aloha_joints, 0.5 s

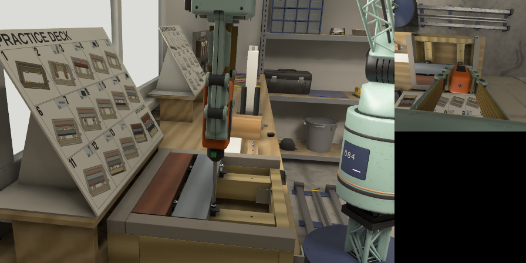R joints -28 49 57 0 74 62, 901 459 235, 1 0 -100, 56 83 1, 41. Torso joints 17. Base. Camera 1155 1000 388, -35 -89 -28, -93 36 3
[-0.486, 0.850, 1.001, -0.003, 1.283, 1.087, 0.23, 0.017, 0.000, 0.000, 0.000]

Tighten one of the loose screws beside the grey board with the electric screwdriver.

[-0.485, 0.854, 1.005, -0.002, 1.277, 1.086, 0.18, 0.017, 0.000, 0.000, 0.000]
